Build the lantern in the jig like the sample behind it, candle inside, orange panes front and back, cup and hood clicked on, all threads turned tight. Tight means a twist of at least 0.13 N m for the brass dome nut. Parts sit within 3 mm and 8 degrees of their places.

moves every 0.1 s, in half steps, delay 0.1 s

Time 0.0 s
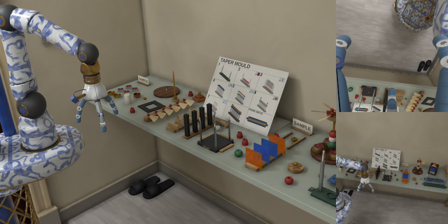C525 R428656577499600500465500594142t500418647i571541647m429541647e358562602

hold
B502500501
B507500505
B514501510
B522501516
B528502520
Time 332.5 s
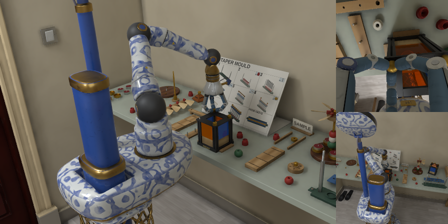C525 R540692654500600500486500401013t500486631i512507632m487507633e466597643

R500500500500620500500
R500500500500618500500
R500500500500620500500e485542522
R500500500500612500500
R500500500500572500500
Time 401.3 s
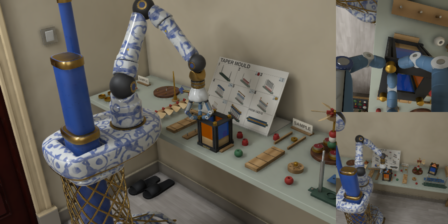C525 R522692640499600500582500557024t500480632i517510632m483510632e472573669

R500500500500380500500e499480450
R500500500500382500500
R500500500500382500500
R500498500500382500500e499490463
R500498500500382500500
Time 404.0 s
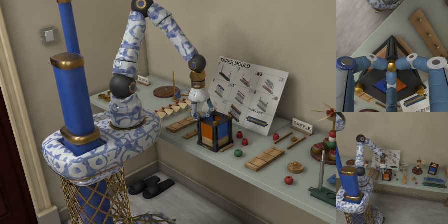C525 R523692639499600500570500572012t500485632i513508632m489506632e472574669

R498500504500618500500
R498500504500620500500e504538561
R500500503500620500500
R498500504500618500500e504546561
R498500504500618500500
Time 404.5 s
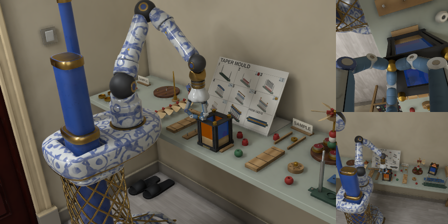C525 R522692639499600500596501471012t500485632i512508632m489506632e473583685

R500500506499618501500
R500500506499620501500e505552551
R500500506500618500500
R498502504500618500500e507554542
R500502503500618500500
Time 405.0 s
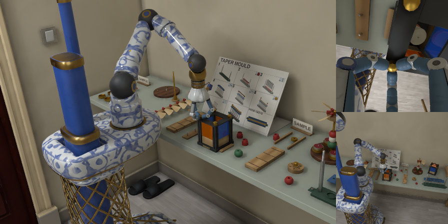C525 R522692639499600500519501402013t500486631i513509632m489507632e475596697

R500502503500618500500e508554536
R500502503500620500500
R500502503499620501500
R501500501499620501500e508548525
R501500501499618501500i488491491
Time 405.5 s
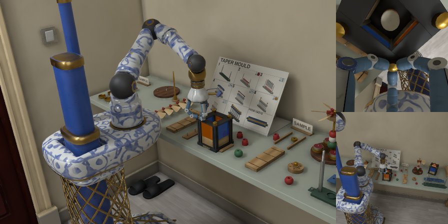C525 R522692640499600500422500438012t500486631i513509632m490507632e477609704

R500500500500620500500e512548519
R500500500500620500500
R500500500500620500500
R499500499500620500500e509544513
R497500500499610501500i487493490m509494493
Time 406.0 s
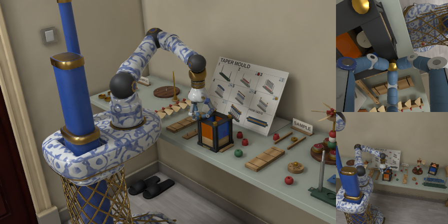C525 R523692640500600500409500541012t500485632i514508632m490506632e480620709

R497500500499570501500
hold
R497500500501504501500
hold
R497500500500500500500
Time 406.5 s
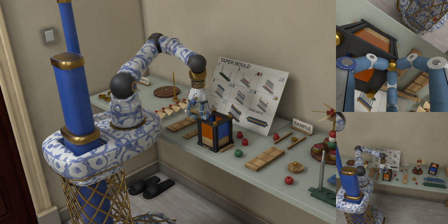C525 R523692640499600500434499575012t500485631i513508632m490506632e481623709

hold
Rt500506496i491495493m507496495
Rt500502499i497498498m503499498
Rt500499500i501500500m499500500
Rt500499500i501501500m499501500
Rt500498500i502501500m499501500
Rt500498500i502501500m498501500
Rt500497500i502501500m498502500
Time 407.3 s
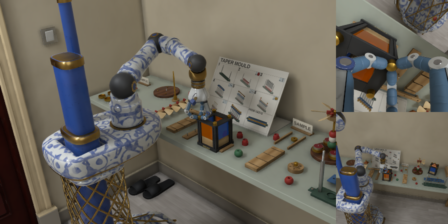C525 R523692640499600500434499575017t500482632i515509632m488507632e480623709

hold
hold
R500500500t500501500m497502500
R500500500500492500500t500501500
R500500500500450500500
R500500500501406501500i501501500e496472493
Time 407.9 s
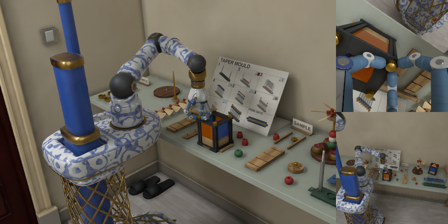C525 R522692640499600500429499571022t500480632i517509632m484510632e480622709

R500498500501384501500m499500500
R500498500500380500500t500500501e491460487
R500500500501380499500
R500500500501380499500e492462485
R501500499500378500500
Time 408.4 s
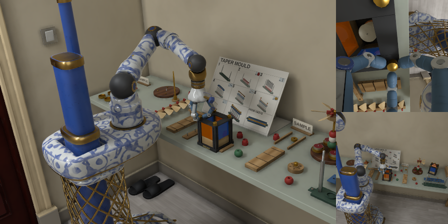C525 R522692640499600500404500473024t500480633i517510633m483510632e478611705

R500498500500380500500
R500498500501378501500e493454477
R500498500500378500500
R501500499500380500500
R500500500500380500500e492452467
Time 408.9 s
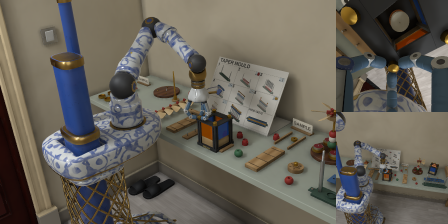C525 R522692640499600500481500402024t500480633i517510633m483510632e476598699

R500498500500378500500
R500498500500380500500e492452461
R499500499501380501500
R501500499501380501500e494454452
R500498500500380500500
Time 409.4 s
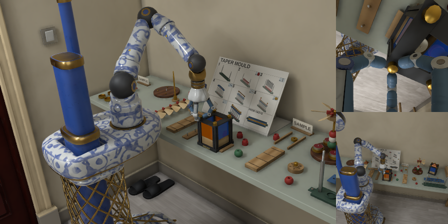C525 R522693640499600500580501440024t500480633i517510633m483510632e474585687

R500498500500380500500e493456447
R500500500500380500500
R501500499500378500500e498462443
R500498500500380500500
R500498500500380500500
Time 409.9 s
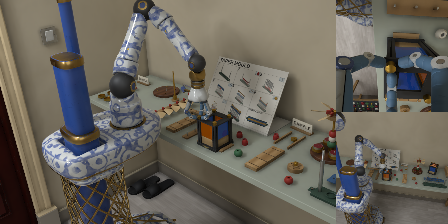C525 R522692640499600500589500545024t500480633i517510633m483510632e472575672

R500500500500380500500e500476449
R500500500500388500500t500503500i498498500m502499500
R501500501499430501500t500505500i496497500m504498500
R500500500499474501500t500505500
Rt500499499i496498500m504498500
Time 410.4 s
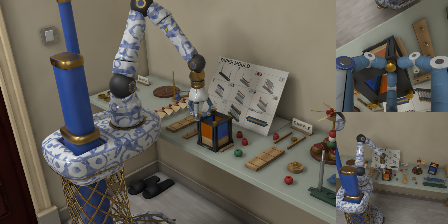C525 R522692640499600500524500597019t500483633i515508633m485509633e472570663

Ri496498500m504497500
Ri496498500m504497500
Rt500502499i498499499m502499499
Rt500507497i494497495m506497495
Rt500510495i490494492m510495492
Rt500510494i489493490m512494490
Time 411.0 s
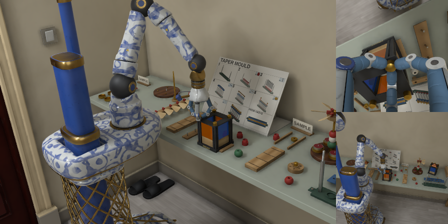C525 R522693640499600500523500597013t500483632i511507632m488507632e472571663

R500498500500508500500i489493492
R500498500500550500500t500506497i493495495m507496495
R500498500500594500500e499516538
R500498500500616500500i492495494m508494494
R499498501500620500500t500507496i491495493m509494493e500528557
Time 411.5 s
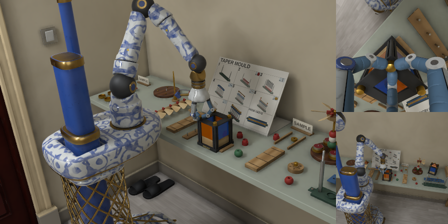C525 R523693640499600500572501569013t500484632i512506632m488507632e472573669

R499498501500620500500t500508495i490494492m510493492
R499498501499620499500i489494492m511492491e501538564
R497498503499620499500
R497498503500622500500i490493492e502544560
R497500503500620500500
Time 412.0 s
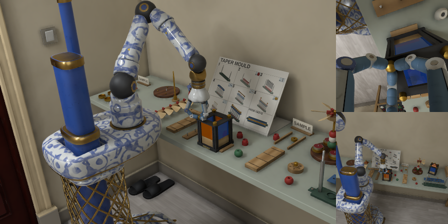C525 R523692639499600500594501466013t500484632i511507632m488507632e474583685

R499500501500620500500e505550554
R497500503500620500500
R498500504500620500500
R498500504500620500500e506552543
R498500504500622500500
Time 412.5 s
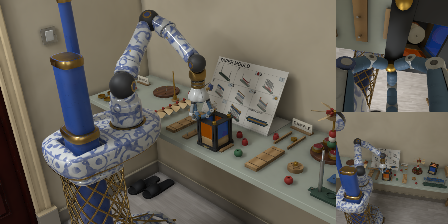C525 R522692639499600500512501401013t500484632i511507632m488508632e476596697

R498500504500620500500
R498500504500620500500e505552533
R500500506499620501500
R500500506499622501500
R500500503500620500500i488493491e507548523
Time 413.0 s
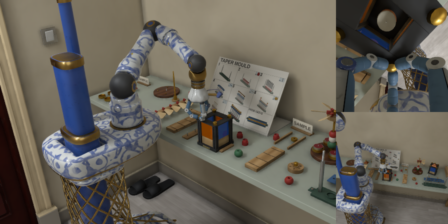C525 R522692639499600500417499445013t500485632i513507632m490508632e478609704

R500502503500622500500
R500502503499622501500
R500500503499622501500e506544516
R500500503497622500500
R499500501499614499500
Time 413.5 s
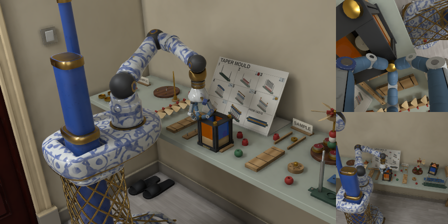C525 R522692640499600500414499551012t500484632i513506632m490507632e480621709

R500500500500572500500
R500500500e504510502
Re503506500
hold
Rt500505497i492497494m505494495
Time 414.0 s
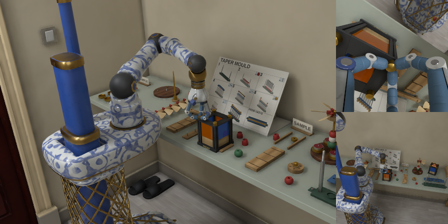C525 R522693640499600500434499575013t500484632i512506632m490507632e481624709

Rt500502499i497499498m502498498
Rt500499500i501500500m500501500
Rt500499500i501500500m499501500
Rt500498500i502501500m498501500
Rt500498500i502501500
Rt500497500i503502500m497501500
hold
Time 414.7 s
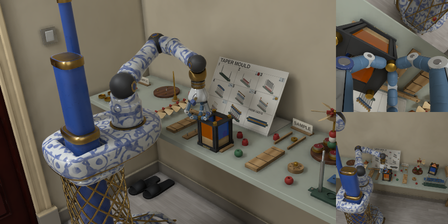C525 R522693640499600500434499575019t500480632i515508632m487508632e481623709

Rt500500499i502502500m496502500
Rt500501500m497501500
R500500500500494500500
R500500500500456500500
R500498500500416500500e493476495
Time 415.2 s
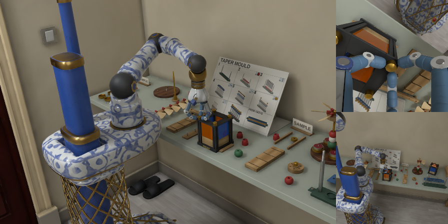C525 R522693640499600500425499566024t500480632i517509632m483510632e480622709

R501498499500396500500
R501498499501392501500e496468490
R501498499501392501500
R501498499501390499500
R501498499501390499500e492462485
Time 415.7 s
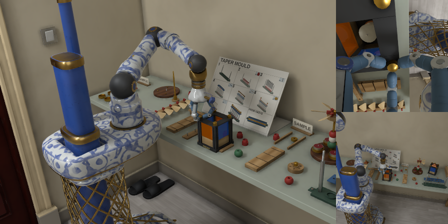C525 R523692640499600500403499474024t500480632i517509632m483510632e479612706

R500500500500392500500
R503500500500392500500
R500498500501392501500e494458478
R500498500500392500500
R500500500500392500500e493460477
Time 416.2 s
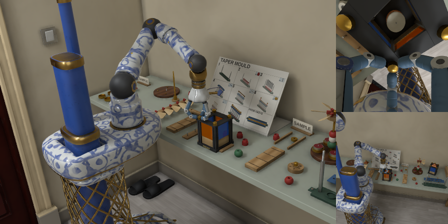C525 R523692640499600500469500405024t500480632i517509632m483510632e477602701

R500500500500392500500
R501498499500392500500e493458468
R500498500501392501500
R500500500501398501500t500503500i498499500m502499500e495460464
R501500499500436500500t500505500i496498500m504498500
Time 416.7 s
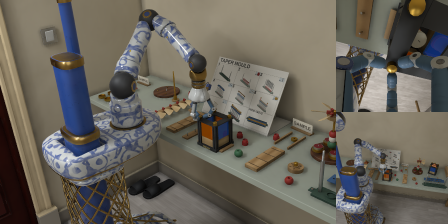C525 R523692640499600500562501422023t500481632i517509632m483510632e475590692

Rt500505500i496498500
R499498501500496500500t500504500i496498500m504498500
Rt500499500i496498500m499500500
Ri496498500
Rt500501499i499500499m501499499
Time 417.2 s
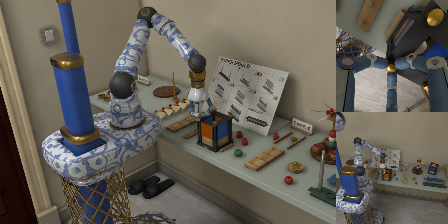C525 R523692640499600500570501429016t500483633i512507633m485509633e474589691

R500500500t500507497i494497495m509495495
Rt500509495i490495492m513493492
Rt500509494i489494491m513492491
R500500500500506500500t500509494i488493491m513492490
R500500500500534500500
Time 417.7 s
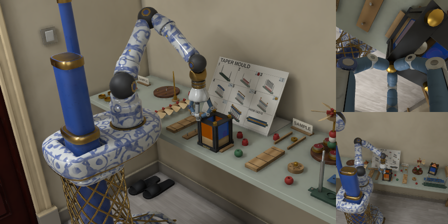C525 R523692640499600500569501427013t500486632i511506631m487509632e474590691

R500498500500564500500t500509494m514491490
R500498500500580500500e507536532
R500500500500582500500t500510493i486493489m515489488
R501500501499580499500t500512492i484493487m516488486
R499500501499582499500i483492487m517487485
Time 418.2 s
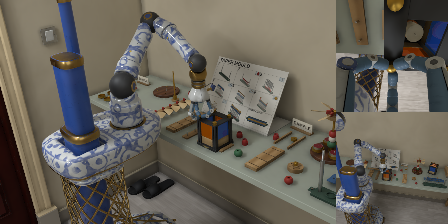C525 R523692639499600500508500400012t500486632i511506631m487509632e476598698

R499500501500582500500e504536526
R500500503500582500500
R500500503500582500500i483492487
R500500503500582500500e505532517
R500500503500582500500
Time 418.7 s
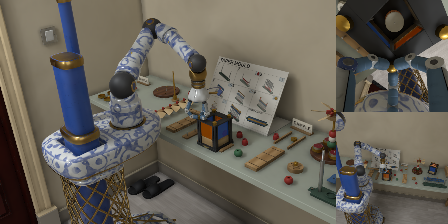C525 R523692639499600500438500422012t500487632i512506632m488510632e478606703

R500500503499582499500
R500500503500582500500i482493487m516485485e505534517
R500500503500576500500
R500500503500548500500
R500500503500518500500i481495486m514485485
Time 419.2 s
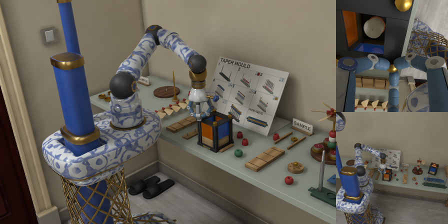C525 R523692639499600501403500476012t500487632i513504632m489510632e479613706

hold
hold
R501500504500538500500
R501500504499572501500i479496486m513484485e504528510
R500500503500556500500
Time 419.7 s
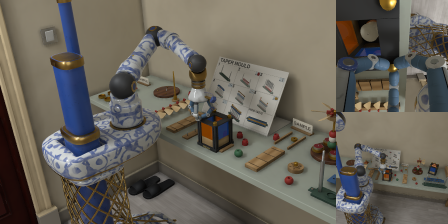C525 R523692639499600500400499502012t500487632i514504632m490510632e480616707

R500502503500522500500i478498486m512484486
hold
hold
R500502503500538500500
R500502503500572500500t501512491i477499485m512483486e504524507
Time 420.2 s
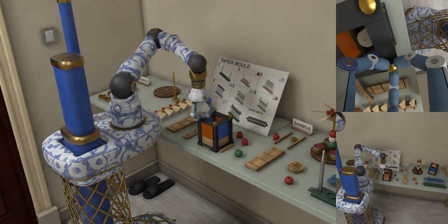C525 R523692639499600500402499522012t500487632i514503632m490510632e480618708

R500502503500556500500
hold
R501502504500504500500t501512491i476502485m511482486
hold
hold
Rt501509494i481500488m511487490
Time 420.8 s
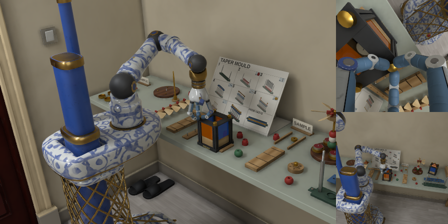C525 R523692639499600500411499545013t500487632i515503632m490511632e480620708

Rt500503498i494500497m503495497
Rt500499500i501500500m499500500
R500502503t500498500i501501500
Rt500498500i501502500m497501500
Rt500498500i501502500m497501500
Rt500495500i503505500m495502500
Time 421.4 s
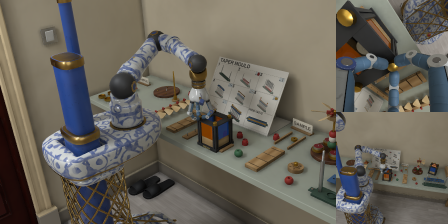C525 R523692640499600500411499545018t500484632i518503633m488511631e480620708

Rt500494500i503506500m495500501
Rt500496500i501506500
Rt500499501i499504500m497499501
hold
Rm499499500
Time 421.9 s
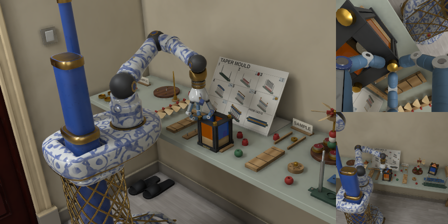C525 R523692640499600500411499545026t500479633i519511633m482511632e480620708

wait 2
R500484500
R500468500
R500462500
R500466500
R500478500
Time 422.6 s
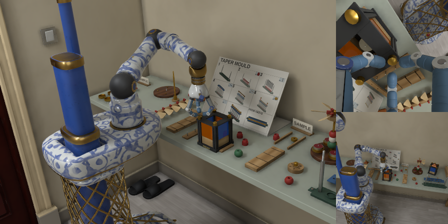C525 R523686640499600500411499545026t500479633i519511633m482510632e479617708

hold
hold
hold
Re496482496
Re484440479
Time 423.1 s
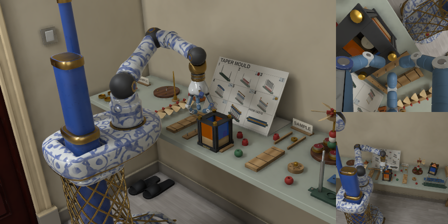C525 R523685640499600500411499545026t500479633i519511633m482510632e478615707

Re474408462
Re472400450
R501498499e474404443
R501498499e475412436
Re477420432
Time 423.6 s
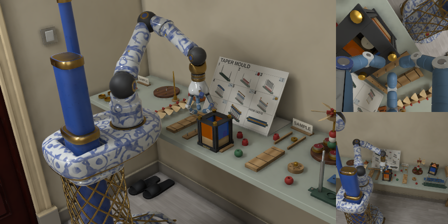C525 R523685639499600500411499545026t500479633i519511633m482510632e472591694

Re480428429
Re483434424
Re486442424
R501498499500502497500e490456434
Re494476463
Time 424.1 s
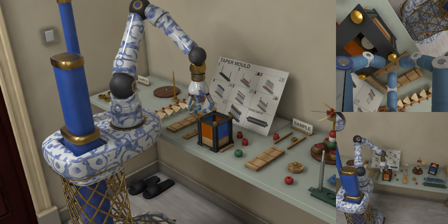C525 R523685639499600500411499545026t500479633i519511633m482510632e467574675

R500500500500500500500
hold
hold
hold
R501496516500496500500t500498500i501501500m498501500e492506515
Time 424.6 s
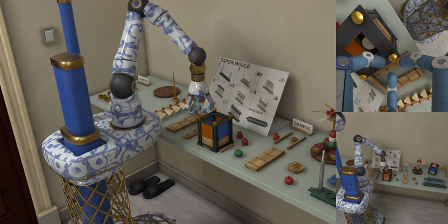C525 R523685639499600500411499545026t500479633i519511633m482510632e467574673

R500494533500490500500e484514533
R501492555500482500500e474524550
R503488575500474500500e467532562
R501486598500468500500e455544575
R502484616500462500500e450540564
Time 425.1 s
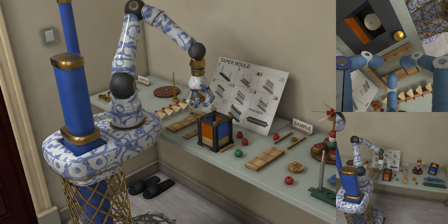C525 R524682656499600500404500528030t500477633i519512633m480511632e460581688

R503482626503458500500e451524535
R502480629503456500500e459510517
R502480632503456500500
R502480632501456501500
R502480632501456501500
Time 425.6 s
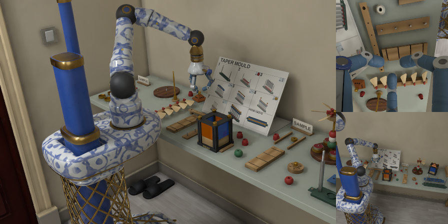C525 R526677690499600499401499489030t500477633i520512633m480511632e450586695

R504480631503456500500
R504480631504458499500
R504480631503458500500
R504480631503456500500
R505480632503456500500
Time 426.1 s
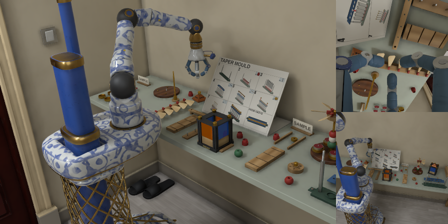C525 R527671724499600499413499451030t500477633i520512633m480511632e451592701

R504482631503456500500
R504486628503458500500
R506504615503462500500
R506528599503466500500
R506558575503474500500
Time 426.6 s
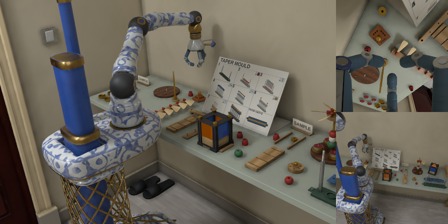C525 R529672756499600499437499423030t500477633i520512633m480511632e464606708

R504582553504482499500e521560524
R504604529e506556524
R503616513503496500500
R504606502
R504588499
